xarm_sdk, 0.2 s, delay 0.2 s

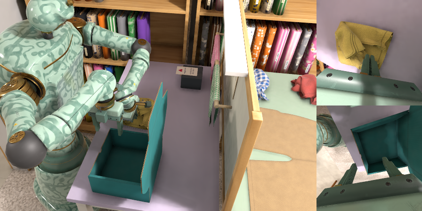R 380 -218 220, -1 0 -100, 100 -8 -1, 75. L 403 44 44, 6 44 -89, -11 -89 -45, 2. Base. Camera 668 -867 944, -13 74 -66, 99 17 0
right.set_servo_cartesian([379.7, -217.8, 219.9, -179.7, 0.2, 85.7])
right.set_gripper_position(582)
left.set_servo_cartesian([403.4, 44.3, 44.2, -153.4, -0.2, -7.1])
left.set_gripper_position(19)
base.move(0.0, 0.0, 0.0)

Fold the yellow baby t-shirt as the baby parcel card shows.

right.set_servo_cartesian([379.7, -217.6, 219.9, -179.7, 0.2, 85.7])
left.set_servo_cartesian([403.3, 38.1, 43.1, -153.3, -0.1, -7.1])
left.set_gripper_position(158)
base.move(0.1, 0.1, 0.0)
